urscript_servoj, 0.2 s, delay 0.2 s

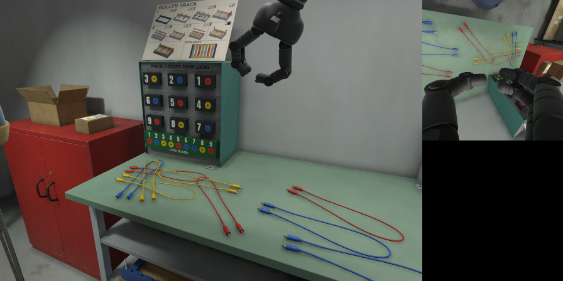R joints -11 102 13 124 -57 24 46, 586 -432 426, 17 46 -87, -4 88 46, 21, tips 0 -22 158, 15 21 160, -15 21 160. Torso joints 854. Base. Camera -42 -608 464, 86 40 -31, 42 -91 1
servoj([-0.1961, 1.7838, 0.2249, 2.1708, -0.9942, 0.4274, 0.7993])
rq_move(220)
set_thumb([0.000, -0.022, 0.158])
set_index([0.015, 0.021, 0.160])
set_middle([-0.015, 0.021, 0.160])
set_torso([0.854])
set_base([0.000, 0.000, 0.0000])

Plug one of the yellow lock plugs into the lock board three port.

servoj([-0.0696, 1.6740, 0.0751, 2.1762, -0.9723, 0.4042, 0.7408])
set_thumb([0.000, -0.023, 0.158])
set_torso([0.852])
set_base([0.000, 0.000, -0.0001])
